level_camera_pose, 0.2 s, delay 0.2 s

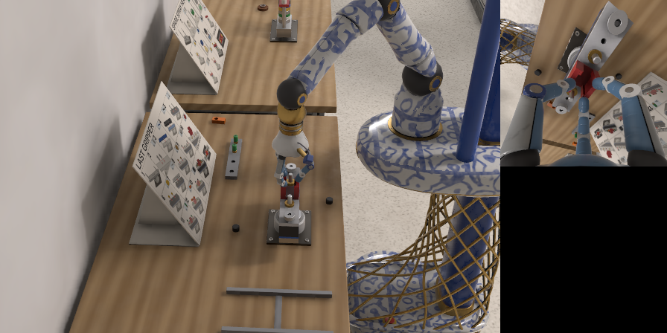R 83 1115 1446, -1 100 0, -100 -1 6, 31, tips 0 -23 146, 20 12 146, -21 13 146. Base. Camera 2142, -1 60 80, 100 2 0
R521779612499600500400499506031t500500500i500500500m500500500 B500500500

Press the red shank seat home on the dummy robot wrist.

R521780612499600500400499506038t500495503i503501501m498500502
